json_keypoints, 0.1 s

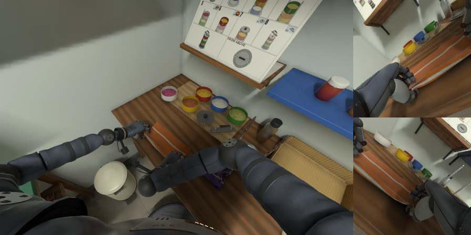R 371 57 21, 30 -17 -94, 82 -45 35, 21, tips 15 29 124, 21 66 125, 4 65 125, -12 65 121, -27 68 109. L 500 241 21, 27 -22 -94, -73 59 -34, 22, tips 15 -29 124, 21 -66 125, 4 -66 125, -13 -65 122, -28 -67 109. Base. Head 8 52. Camera 124 11 695, 61 9 -79, 14 -99 0
{"right": {"points": [335.3, 77.3, 133.1, 354.5, 66.2, 13.3, 388.5, 47.5, 27.7], "thumb": [14.8, 29.4, 123.6], "index": [21.0, 66.0, 125.0], "middle": [4.1, 65.4, 125.2], "ring": [-12.2, 65.3, 121.2], "little": [-27.3, 67.7, 108.9]}, "left": {"points": [468.4, 267.0, 133.3, 485.3, 253.3, 13.5, 515.7, 228.6, 27.9], "thumb": [15.0, -29.1, 123.8], "index": [21.3, -65.7, 124.9], "middle": [4.3, -65.9, 124.9], "ring": [-12.7, -65.5, 121.7], "little": [-27.7, -67.0, 108.9]}, "base": [0.0, 0.0, 0.000], "head": [0.140, 0.908]}

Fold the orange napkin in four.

{"right": {"points": [336.5, 76.6, 133.0, 354.9, 66.0, 12.9, 390.5, 46.4, 27.9], "thumb": [14.8, 26.4, 124.6], "index": [21.0, 65.5, 124.9], "middle": [4.1, 66.2, 124.8], "ring": [-12.2, 65.6, 121.2], "little": [-27.1, 68.3, 108.9]}, "left": {"points": [468.7, 266.2, 133.2, 485.1, 252.7, 13.2, 516.3, 227.5, 27.8], "thumb": [15.0, -28.1, 124.8], "index": [21.3, -65.6, 124.8], "middle": [4.4, -65.6, 124.8], "ring": [-12.6, -65.6, 121.7], "little": [-27.7, -68.0, 108.8]}, "head": [0.142, 0.908]}
